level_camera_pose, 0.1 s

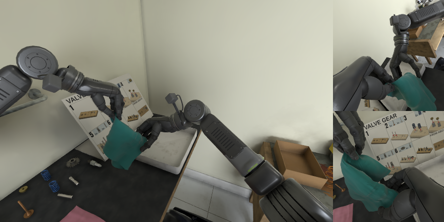R -99 347 407, -65 61 -45, -54 5 84, 42, tips 15 17 125, 21 74 125, 4 74 125, -13 74 122, -28 90 109. L -160 239 406, 16 98 9, -85 18 -50, 0, tips 15 -43 124, 22 -52 126, 3 -48 126, -13 -47 122, -27 -49 110. Base. Head 9 20. Camera 501, -1 48 88, 100 2 0
R475587352435561455446505584042t500500500i500500500m500500500r500500500l500500500 L460560352516598509415518450000t500500500i500500500m500500500r500500500l500500500 B500500500 E500500

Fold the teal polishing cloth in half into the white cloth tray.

R475587352435561455446505584034t500504500i500495500m500495500r500495500l500501500 Lt506456471i496528485m502515492
